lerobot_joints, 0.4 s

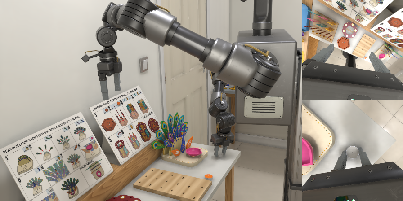R joints 50 57 -125 119 -31 -62 -172, 225 -399 766, 15 -21 -97, -82 -57 0, 36. L joints 120 7 -111 73 -84 34 152, 584 113 1245, 0 0 -100, 0 -100 0, 110. Torso joints 856. Base. Camera 100 1225 1571, 27 -92 -29, -96 -27 -6
{"right_j1.pos": 50.2, "right_j2.pos": 57.1, "right_j3.pos": -124.8, "right_j4.pos": 119.1, "right_j5.pos": -31.4, "right_j6.pos": -62.1, "right_j7.pos": -171.9, "right_grip.pos": 33, "left_j1.pos": 120.3, "left_j2.pos": 7.1, "left_j3.pos": -111.0, "left_j4.pos": 73.0, "left_j5.pos": -83.6, "left_j6.pos": 33.5, "left_j7.pos": 152.1, "left_grip.pos": 100, "t1.pos": 855.7, "forward.pos": 0.0, "left.pos": 0.0, "turn_left.pos": 0.0}

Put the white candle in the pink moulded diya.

{"right_j1.pos": 60.3, "right_j2.pos": 52.1, "right_j3.pos": -121.0, "right_j4.pos": 124.6, "right_j5.pos": -61.0, "right_j6.pos": -57.2, "right_j7.pos": -144.9, "right_grip.pos": 0, "left_j1.pos": 120.2, "left_j2.pos": 7.0, "left_j3.pos": -111.1, "left_j4.pos": 72.7, "left_j5.pos": -83.5, "left_j6.pos": 33.6, "left_j7.pos": 151.9, "left_grip.pos": 100, "t1.pos": 855.7, "forward.pos": 0.0, "left.pos": 0.0, "turn_left.pos": 0.0}
